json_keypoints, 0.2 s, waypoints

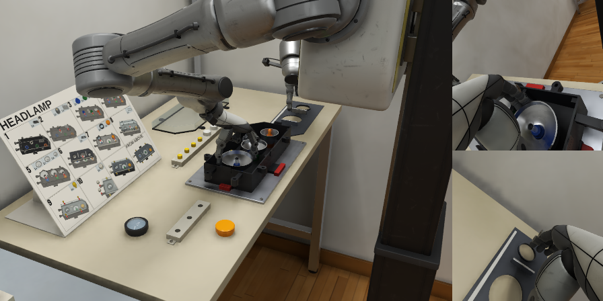R 341 -602 68, 0 0 -100, 0 -100 0, 104, tips 8 -20 128, 25 123 129, 7 123 129, -11 124 125. L 353 -140 70, 0 0 -100, 62 78 0, 82, tips 11 -2 134, 25 -100 136, 7 -101 135, -11 -46 60. Base. Camera -113 905 694, 38 -80 -47, -90 -43 -1
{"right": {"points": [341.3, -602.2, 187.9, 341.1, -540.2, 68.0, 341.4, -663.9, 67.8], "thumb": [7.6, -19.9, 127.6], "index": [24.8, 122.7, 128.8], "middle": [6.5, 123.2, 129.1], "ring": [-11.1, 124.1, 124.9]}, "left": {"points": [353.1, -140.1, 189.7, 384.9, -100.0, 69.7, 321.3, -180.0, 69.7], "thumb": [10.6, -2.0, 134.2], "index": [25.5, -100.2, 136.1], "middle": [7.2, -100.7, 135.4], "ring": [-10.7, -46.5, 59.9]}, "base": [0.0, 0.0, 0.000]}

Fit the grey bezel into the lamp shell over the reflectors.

{"right": {"points": [341.4, -602.3, 187.8, 341.2, -540.3, 67.9, 341.5, -664.0, 67.7], "thumb": [7.3, -20.1, 127.5], "index": [24.8, 122.8, 128.7], "middle": [6.6, 123.3, 129.6]}, "left": {"points": [353.7, -140.1, 190.0, 380.9, -105.9, 70.0, 326.6, -174.1, 70.0], "thumb": [10.6, -13.9, 134.2], "index": [25.5, -95.9, 136.0], "middle": [7.1, -93.9, 134.8], "ring": [-10.7, -46.3, 60.1]}, "base": [0.1, 0.1, 0.000]}
